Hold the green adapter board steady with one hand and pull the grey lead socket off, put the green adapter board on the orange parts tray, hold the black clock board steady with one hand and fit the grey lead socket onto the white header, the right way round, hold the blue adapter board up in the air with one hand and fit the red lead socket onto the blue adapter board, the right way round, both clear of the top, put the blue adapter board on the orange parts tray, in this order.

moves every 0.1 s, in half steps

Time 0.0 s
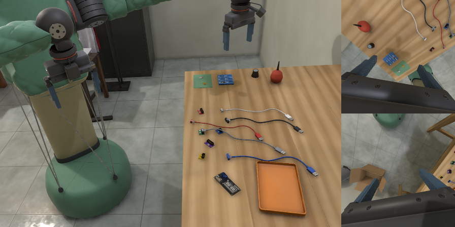C537 R422612422500600500584500555110e306576376 L554622514500600500417500445110e519586634

R496498502500500500460 L496496502500500500460
R504502503499502498460 L492500493500498500460
R517508507500506496460 L485506481500496500460
R541520513502518487460 L476516458500490500460
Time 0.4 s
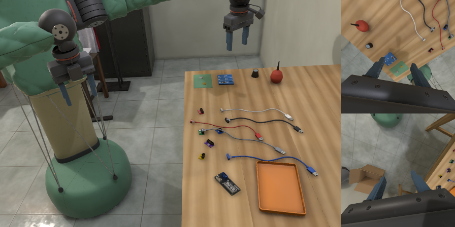C537 R425614423502600500585498552057e307577376 L553623511500600500418500443059e520585633

R568536521504532478466 L461530435501480502460
R585548525507548469500 L450540413499468503476
R592550529512558462500 L443546404500458504500e528462411
R591550531518564457500 L436550396500448504500e528458397
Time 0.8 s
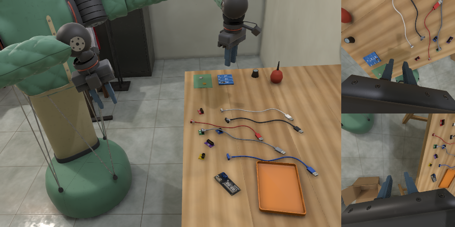C537 R443624428525597502595475518033e314585376 L543633492497600501435499424025e525580620

R583544529524566456500 L435550394500442504500
R577542527530564455500 L435550394501442506500
R575540526533560456500 L439548397501442506500
R572540525538558455500 L441550396503444505500e515482374
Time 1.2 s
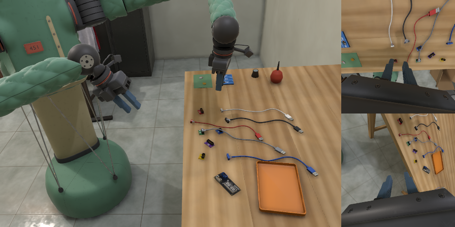C537 R460634433554584504580450467033e318602376 L530645470493600500473499404025e529574598

R572538525542554455500 L439550397503448505500e510482373
R571538524547552457500 L442554402502454504500e507494379
R574538525552548457500 L447560417502464504500e503508394
R575538526555544458500 L460562442499476503500e502518418
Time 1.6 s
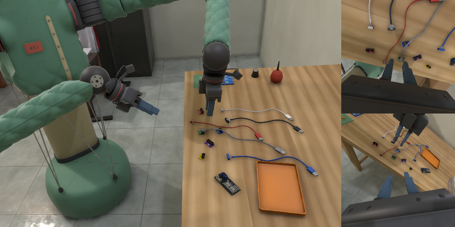C537 R476642438578562505544450425033e321628381 L519657450490599500503501400025e531572576

R574540525554538460500e525652557 L476558472e501522445
R572538525552532461500e526648567 L490548494500496500500e504520469
R575540526551526464500 L494530501e501516477
R577546525551522464500 L496520500
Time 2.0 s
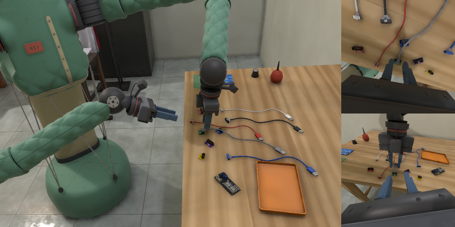C537 R493651443592538506516476404033e327659395 L517667448489599500506501400025e531575569

R577552523549518468500 L496508497
R575562522542514473500
R558556512525508483500
R540554508511504490500e523546553
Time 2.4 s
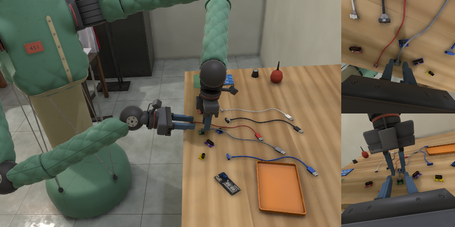C537 R506663447597523506507498400033e335685417 L517668448489599500506501400025e531575569

R523538501504502495500e516518526
R513526502e512508514
R504508500e510502506 L496496500
R500502500e507498501
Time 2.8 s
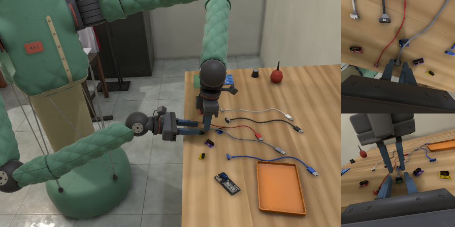C537 R510669447598521506506500400033e336688420 L517668448490599500506501400025e531575569

Re506496499
L498496501
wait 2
R496494500
R494492501 L496492502
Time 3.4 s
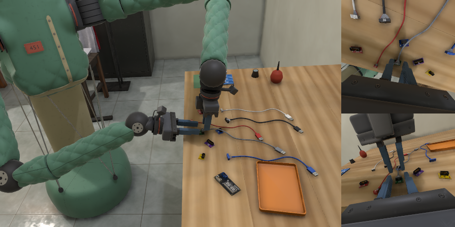C537 R510669447598521506506500400033e336688421 L517668448490599500506501400025e531575569

hold
L496494500
hold
hold
hold
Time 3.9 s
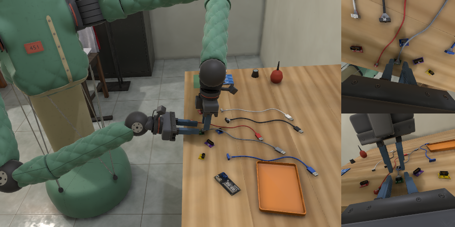C537 R510668447598521506506500400033e336688420 L516668448490599500506501400025e531575569

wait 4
R501502502 L496502502499500498500
R505508502 L496510502
R506514503 L496516502499500498500
R506516503 L495516503
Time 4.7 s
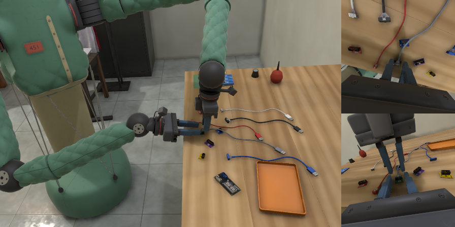C537 R511671447598521506506500400033e337689421 L516670448490600499506500400025e531576569

R505514502 L494514501501500497500
R505508502 L494508501
R501502502
L496498502
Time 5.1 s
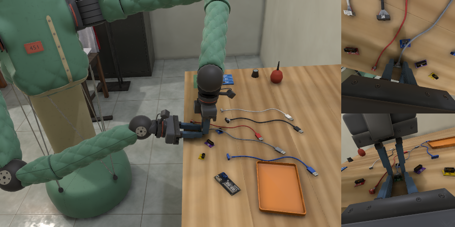C537 R512673447598521506506500400033e337690423 L516673448492600500506500400025e531577568

hold
hold
R498498501500500500467 L497496499500500500475
hold
L498496501
